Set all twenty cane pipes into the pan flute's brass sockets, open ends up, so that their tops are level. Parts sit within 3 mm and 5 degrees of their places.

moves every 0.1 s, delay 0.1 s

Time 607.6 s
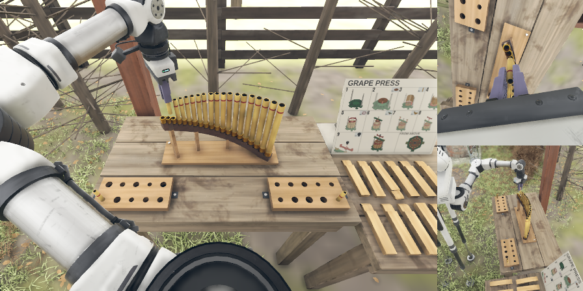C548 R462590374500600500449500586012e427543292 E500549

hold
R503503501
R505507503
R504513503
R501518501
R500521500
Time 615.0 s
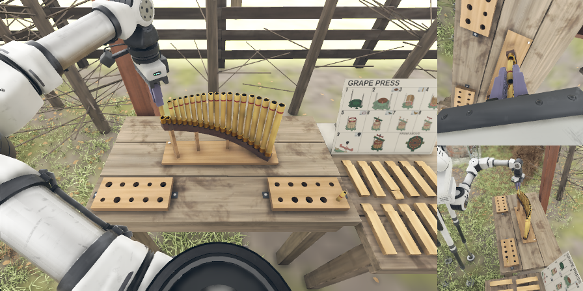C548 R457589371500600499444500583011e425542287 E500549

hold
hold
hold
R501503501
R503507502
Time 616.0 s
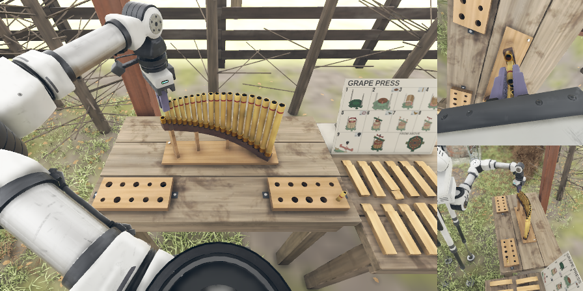C548 R459596373500600500444500583011e425544289 E500549

hold
hold
R500501500500500500519
hold
hold
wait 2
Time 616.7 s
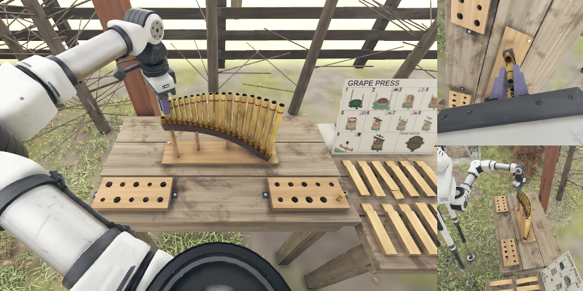C548 R459599373500600500444500583019e424546289 E500549

hold
R503493502500501500500
R507482506500502500500
R513474508500505500500
R517473508500508500500
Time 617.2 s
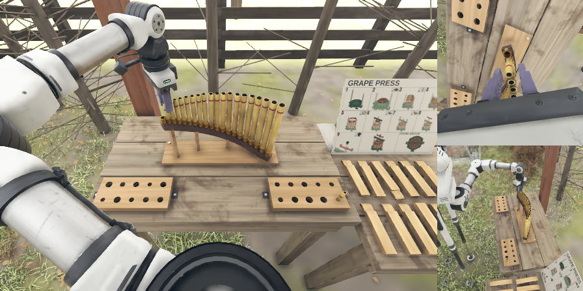C548 R461595374500600500446500584030e426545290 E500549

R521478505500510500500
R525486500500510500500
R530494494500511500500e505500508
R534500490500511500500
R536504487500511500500
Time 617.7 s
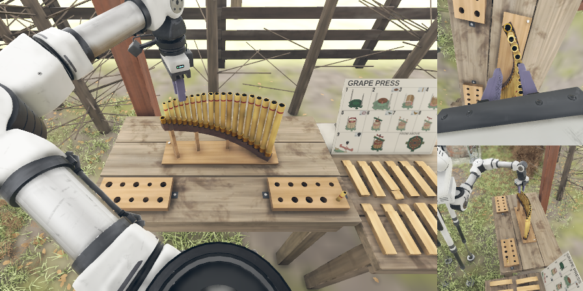C548 R474587374500600500462500592030e430541296 E500549

R537508485500510500500
R539510484500510499500
R540511483500511499500
R540513482500511500500
R539514482500511500500
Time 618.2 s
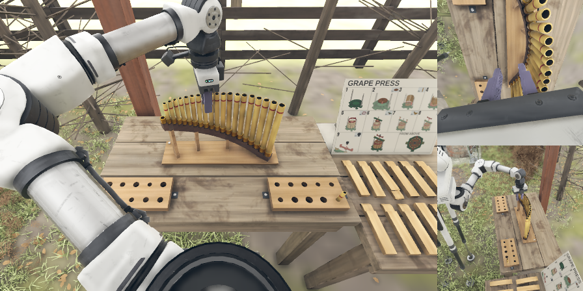C548 R491591367500600500478500598030e432541299 E500549

R540514482500511500500
R540514482499511500500e510506516
R540515481499511500500
R540516481500510499500
R541515482500510499500
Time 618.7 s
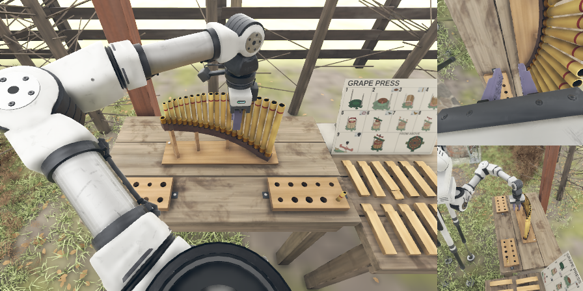C548 R514599357499600500499500600030e438543306 E500549

R541515482500511500500
R541516482500511500500
R540517482500511500500
R540516483500511499500e525508522
R541517483500511500500e528509523
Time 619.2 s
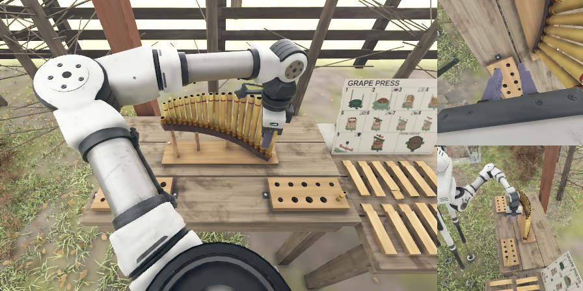C548 R535607348500600500518500598030e448544316 E500549

R541518484500510500500
R541518485500510500500
R540518486500511499500
R540518486500511499500
R541518486500511499500
